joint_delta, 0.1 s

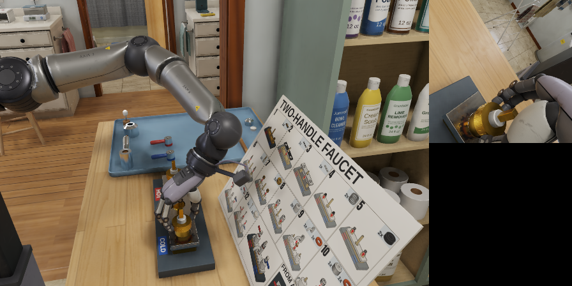R joints 139 76 -120 81 40 -83 108, -196 -479 960, 0 0 -100, -21 98 0, 34, tips 7 16 104, 19 64 105, 4 61 105, -9 36 47. Torso joints 800. Base. Camera -715 -450 1438, 85 -16 -50, -19 -98 -1

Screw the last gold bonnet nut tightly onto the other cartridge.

R500498502503497504496512t504491500i500508500m500509500r500499504 B500500500
